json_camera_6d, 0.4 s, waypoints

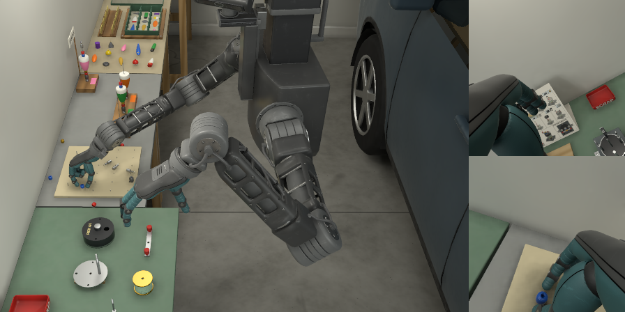R -530 97 1954, -7 89 45, -99 -12 8, 11, tips 15 28 124, 15 65 125, 6 43 75, -10 40 66. L -158 112 1148, -4 76 65, 99 -7 14, 96, tips 15 12 123, 21 -106 124, 4 -106 125, -13 -107 122. Base. Camera 1389, 4 -76 -65
{"right": {"position": [-0.530, 0.097, 1.954], "rotation": [-0.128, 0.439, -0.890, -0.990, -0.117, 0.085], "gripper": 0.011, "thumb": [0.015, 0.028, 0.124], "index": [0.015, 0.065, 0.125], "middle": [0.006, 0.043, 0.075], "ring": [-0.010, 0.040, 0.066]}, "left": {"position": [-0.158, 0.112, 1.148], "rotation": [-0.150, -0.647, 0.748, 0.988, -0.071, 0.136], "gripper": 0.096, "thumb": [0.015, 0.012, 0.123], "index": [0.021, -0.106, 0.124], "middle": [0.004, -0.106, 0.125], "ring": [-0.013, -0.107, 0.122]}, "base": [0.000, 0.000, 0.000]}

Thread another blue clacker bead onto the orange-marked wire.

{"right": {"position": [-0.530, 0.097, 1.954], "rotation": [-0.123, 0.444, -0.887, -0.990, -0.119, 0.077], "gripper": 0.005, "thumb": [0.015, 0.032, 0.124], "index": [0.015, 0.061, 0.125], "middle": [0.006, 0.043, 0.075], "ring": [-0.010, 0.040, 0.066]}, "left": {"position": [-0.158, 0.112, 1.149], "rotation": [-0.150, -0.647, 0.748, 0.988, -0.070, 0.137], "gripper": 0.096, "thumb": [0.015, 0.012, 0.123], "index": [0.021, -0.106, 0.124], "middle": [0.004, -0.106, 0.125], "ring": [-0.013, -0.107, 0.122]}, "base": [0.000, 0.000, 0.001]}
